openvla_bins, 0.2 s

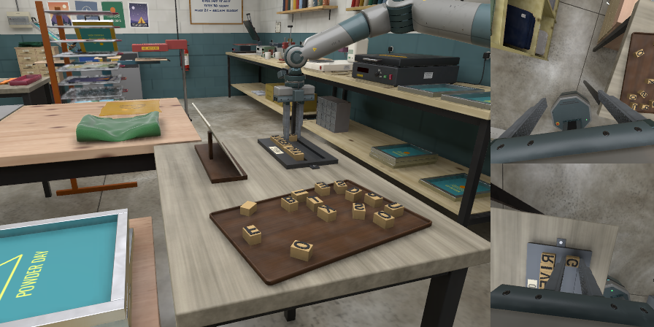R 162 -99 1202, 0 94 35, 96 -10 25, 31. L 364 20 345, 1 94 35, -64 -27 72, 128. Base. Camera 361, -1 -94 -35

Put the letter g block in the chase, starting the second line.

128 128 128 128 128 128 91 128 128 128 128 128 128 255 128 128 128
